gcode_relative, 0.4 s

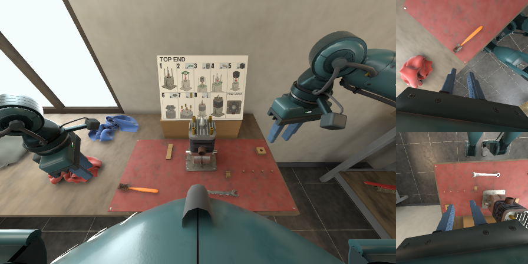R 362 -232 311, 1 0 -100, -19 98 0, 36. L 301 328 231, 0 -1 -100, -87 -50 0, 28. Base. Head 0 46. Camera 110 0 590, 70 0 -72, 0 -100 0

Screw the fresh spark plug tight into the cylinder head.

M2
